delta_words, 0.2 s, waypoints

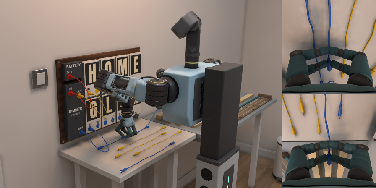R 127 637 1925, 0 100 0, -78 0 63, 0, tips 19 -4 107, 19 6 107, -19 10 106, -19 -10 106. L -70 728 1690, 0 100 0, 75 0 -67, 0, tips 19 4 107, 19 -5 107, -19 -10 106, -19 10 106. Base. Camera 741, 0 27 96, 100 -1 0

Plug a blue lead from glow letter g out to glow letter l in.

R left 1 down 1 away 1 ccw 1t500514488i500480480m500481482r500519482 L up 1 away 1 tipaway 0t500487488i500519480m500520481r500480481 B500500500
